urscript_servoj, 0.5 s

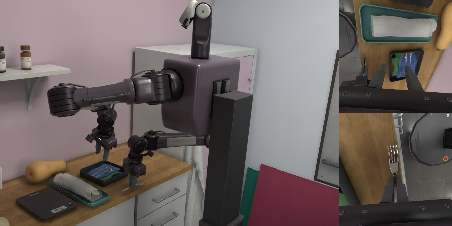R joints 4 5 -46 90 -28 -85 -12, 348 40 908, 9 0 -100, -99 8 -9, 5. L joints 78 62 -100 127 -56 -30 55, 416 164 1073, 35 -17 -92, 94 3 35, 40. Torso joints 941. Base. Camera -739 1156 1708, 60 -75 -27, -77 -64 6
servoj([0.0673, 0.0846, -0.8033, 1.5787, -0.4852, -1.4872, -0.2017]) # right
rq_move(244) # right
servoj([1.3612, 1.0775, -1.7525, 2.2157, -0.9689, -0.5194, 0.9600]) # left
rq_move(163) # left
set_torso([0.941])
set_base([0.000, 0.000, 0.0000])

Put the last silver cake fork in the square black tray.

servoj([0.0510, 0.0748, -0.7792, 1.6291, -0.5034, -1.5334, -0.2149]) # right
set_base([0.000, 0.000, -0.0002])
